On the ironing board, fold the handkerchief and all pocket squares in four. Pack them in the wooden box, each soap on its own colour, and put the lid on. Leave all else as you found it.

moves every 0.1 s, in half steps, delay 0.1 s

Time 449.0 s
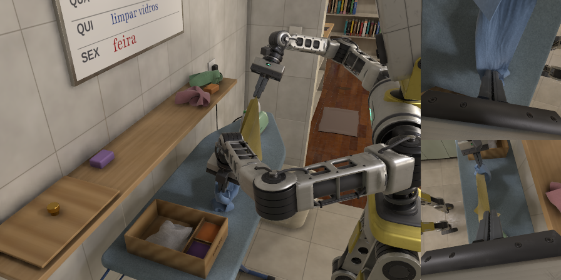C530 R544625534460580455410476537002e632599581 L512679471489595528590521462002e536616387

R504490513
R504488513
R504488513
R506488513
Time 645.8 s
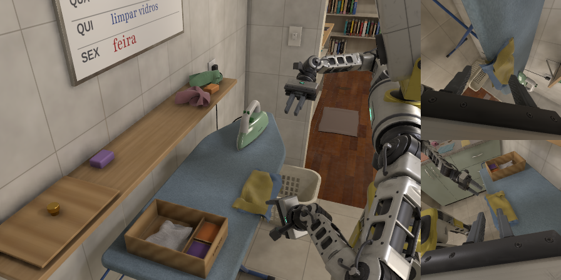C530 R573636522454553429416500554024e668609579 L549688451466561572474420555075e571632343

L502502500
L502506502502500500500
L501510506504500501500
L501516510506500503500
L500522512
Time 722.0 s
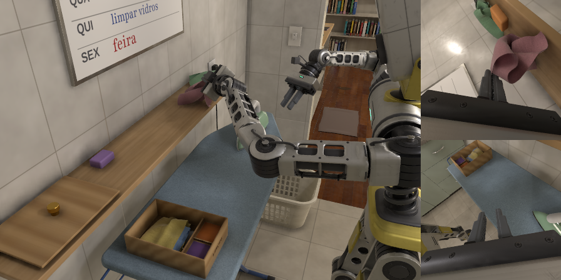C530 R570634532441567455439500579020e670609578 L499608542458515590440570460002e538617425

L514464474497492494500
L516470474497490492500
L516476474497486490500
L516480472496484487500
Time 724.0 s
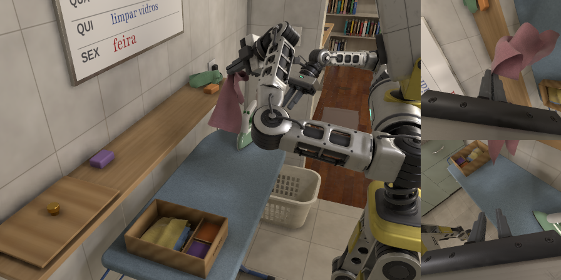C530 R570634532441567455439500579020e670609578 L518593510434560545518571432002e538598426

L516508472494482483500e504474499
L514508472494480483500e505464495
L514508472494480483500e505466493
L516510472494482483500e505470493
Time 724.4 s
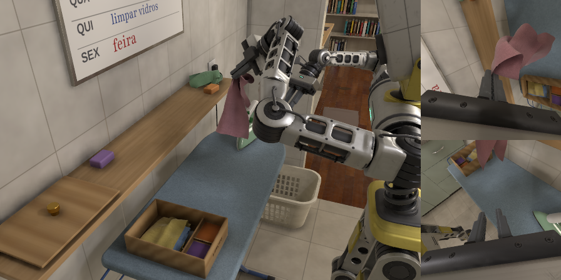C530 R570634532441567455439500579020e670609578 L521595504436569533536565433002e539593426

L514510472494482485500e505472493
L514510472494480485500e505472491
L514512472494480483500e505472491
L516512472496482483500e505474491
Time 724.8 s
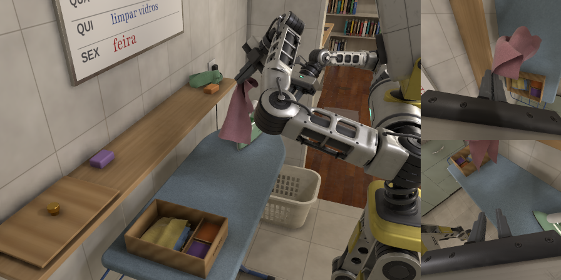C530 R570634532441567455439500579020e670609578 L525597498440578520552557437002e540586424

L516512472496482485500e506476489
L516512472494482485500e506478489
L516514472494482483500e506480489
L518518470494480483500e504482486
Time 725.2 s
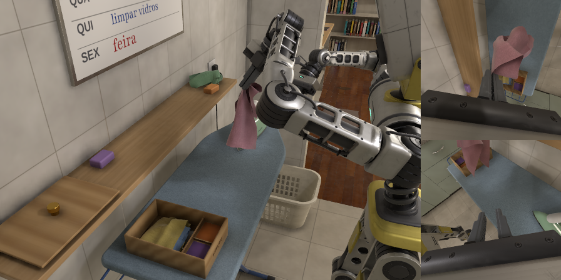C530 R570634532441567455439500579020e670609578 L528600492448585509567548443002e541581422

L518522470494480483500e504484486
L516524472494482483500e502486484
L516528472496482483500e502488486
L516528474496482485500e502488484
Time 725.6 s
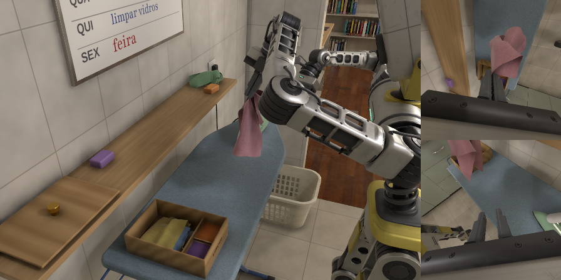C530 R570634532441567455439500579020e670609578 L531604485458591499580536452002e542578419

L515526476496484487500e502488484
L513522481495488489500e502492488
L508516487497490492500e501494492
L503508492e501496494
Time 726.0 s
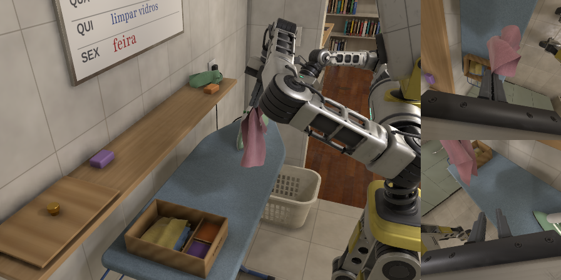C530 R570634532441567455439500579020e670609578 L535610480468594491588527461002e542575415

hold
hold
hold
hold
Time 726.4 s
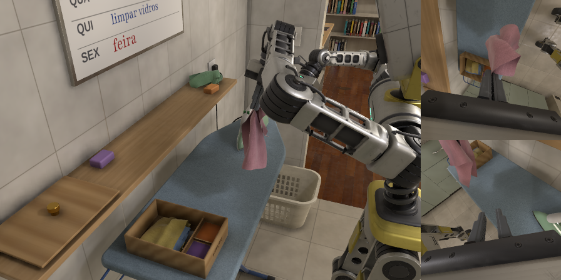C530 R570634532441567455439500579020e670609578 L535611479470595490589525463002e542575415

hold
hold
hold
hold
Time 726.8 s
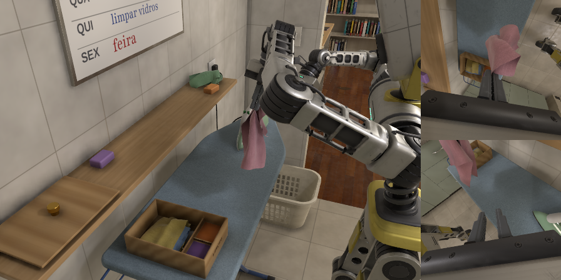C530 R570634532441567455439500579020e670609578 L535611479470595490589525463002e542575415

hold
hold
hold
hold
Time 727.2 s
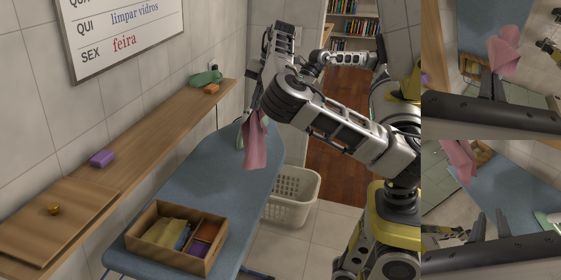C530 R570634532441567455439500579020e670609578 L535611479470595490589525463002e542575415

hold
hold
R498504498496498503508 L500498500500502500500
R495508493493496507500 L500498500500506500500e505490495
R493512489489494511500 L502498500500510500500e508484489
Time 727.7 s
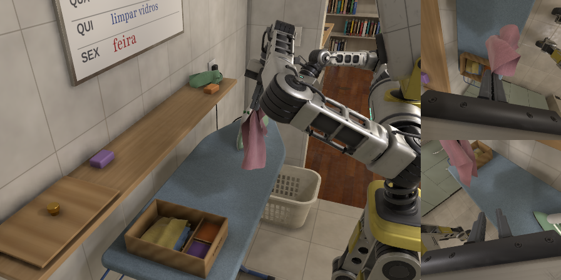C530 R570635532440566454439500579028e671609578 L535611479470595490589525462002e542575415

R492514485486490514500 L502496498500514500500e506486487
R490518483484488516500 L502496498500516500500e506488487
R486520480482488518500 L502494498500518500500
R487520476479486519500 L502494498500518498500e504488486
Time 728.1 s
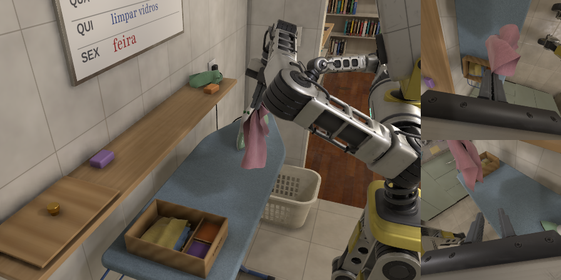C530 R568638529438555444433501575028e672611578 L535610479469595493585525454002e544572412

R487520476481486520500 L502496498500518498500
R485520476481488520500 L502496500500518500500
R483520476482488518500 L502496500500518500500e501498490
R483520476482488518500 L502496498500518500500
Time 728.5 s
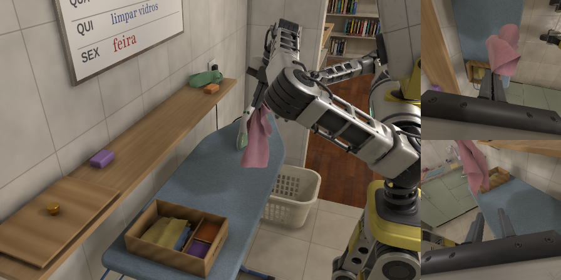C530 R565642524438536431426502567028e668610579 L536609479469595498578524442002e544570410

R483520474482488518500 L502494498500518500500
R483520474480488517500e442504511 L502494498500518500500e498502498
R482520471480486517500e439516506 L502496498500520500500
R480518471478488515500e433524503 L502496498500522500500
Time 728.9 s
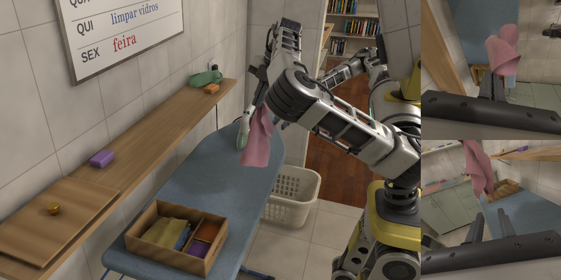C530 R561646519440521422421501561028e656608582 L536608478468595501570524433002e544570407

R478518469478488515500e429526501 L502496498500520500500
R478520467478488515500 L504496499500520500500
R476520465476488513500 L504496501500522500500
R474518464476488513500 L504494501500522500500
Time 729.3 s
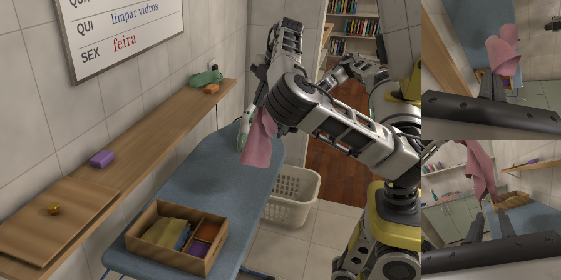C530 R556652511448498415415501552028e641615582 L537607478469595507558524422002e543572405

R475520462478488513500 L502496498500522500500
R476520465478488511500 L502496498500520500500
R478518467481490510500 L504496499500518500500
R481514473485492508500 L504496499500514500500
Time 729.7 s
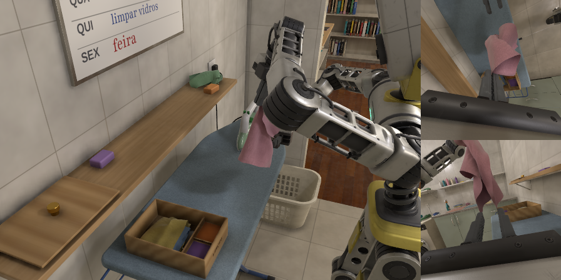C530 R550656503458478412410501543028e626625578 L538606478471595512544524414002e542573403

R486510482489494505500 L502498498500510500500
R493504491 L500498500500506500500
R498500498 L500500500
R500500500500500500500
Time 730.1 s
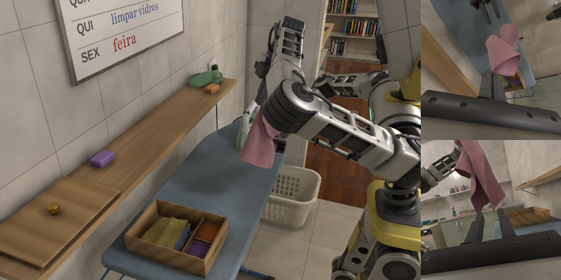C530 R547658499463469413408501539028e619631574 L538606478472595514537524410002e542574401

hold
hold
hold
hold
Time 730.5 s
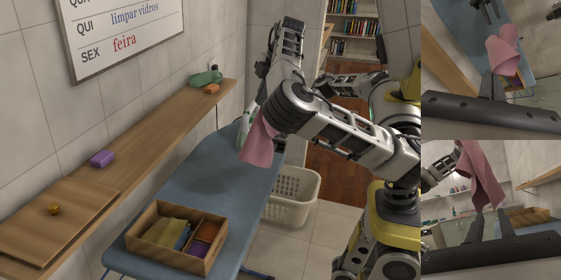C530 R547658499463469413408501539028e618631574 L538606477472595514537524410002e542574401

hold
hold
hold
hold
R499502496e492498497
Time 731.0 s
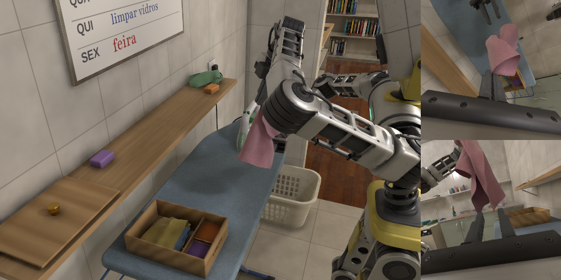C530 R547658499463469413408501539028e619631574 L538606477472595514537524410002e542574401

R495502491e487500494
R490502483 L500500500
R489502478
R487500476
